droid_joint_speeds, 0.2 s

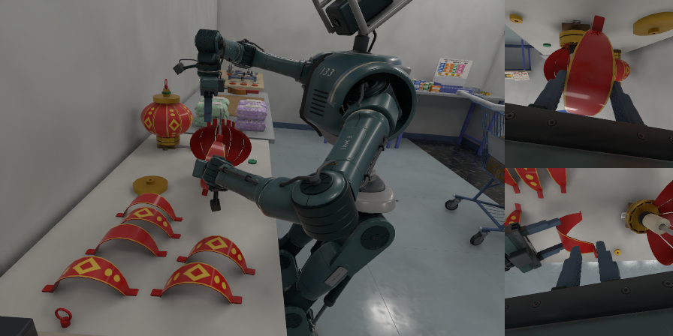R joints 99 15 -84 91 -82 98 66, 439 -8 1079, 0 0 -100, 18 -98 0, 22. L joints 54 59 -80 113 122 -26 101, 413 69 934, 17 -89 -42, 97 8 23, 61. Torso joints 418. Base. Camera 322 871 1319, -3 -91 -41, -100 0 8

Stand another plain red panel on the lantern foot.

[-0.02, -0.04, -0.01, 0.00, -0.01, -0.03, 0.07, 0.80, -0.53, -0.14, 0.56, -0.33, 1.01, -0.27, -0.37, 0.49, -0.001, 0.000, 0.000, 0.00]
